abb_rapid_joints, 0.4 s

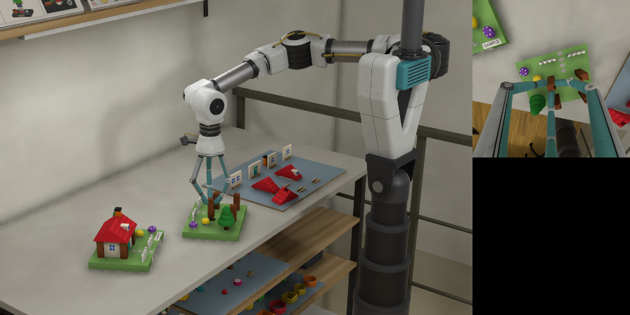R joints 89 -13 -107 65 -84 74 -1, 437 256 86, 0 0 -100, -19 -98 0, 17, tips 0 -16 199, 12 7 199, -13 7 199. Torso joints 404. Base. Camera -922 1677 1001, 62 -69 -37, -75 -66 0
MoveAbsJ [89.2,-12.7,-107.2,65.3,-84.3,73.8,-1.3], vmax, fine, tool0;
g_MoveTo 17.5;
Set_thumb [0.0,-15.6,198.8];
Set_index [12.5,7.2,199.2];
Set_middle [-13.4,7.5,199.3];
Set_torso [403.6];
Set_base [0.0,0.0,0.0];

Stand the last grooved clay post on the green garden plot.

MoveAbsJ [89.1,-13.2,-107.4,64.7,-84.3,74.4,-2.0], vmax, fine, tool0;
g_MoveTo 2.4;
Set_thumb [0.0,-11.7,197.6];
Set_index [8.3,4.4,198.3];
Set_middle [-8.8,4.8,197.8];
Set_base [0.0,0.2,0.0];
